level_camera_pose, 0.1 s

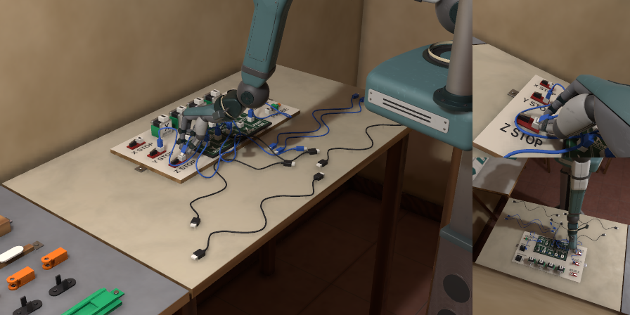R -130 817 1520, -37 92 -12, -71 -20 67, 0, tips 14 35 125, 16 57 126, 7 45 63. Base. Camera 867, 0 49 87, 100 1 0
R467704630463592488429480567000t500500500i500500500m500500500 B500500500

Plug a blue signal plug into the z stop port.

R466705629471594485427488567000t503516494i503483494
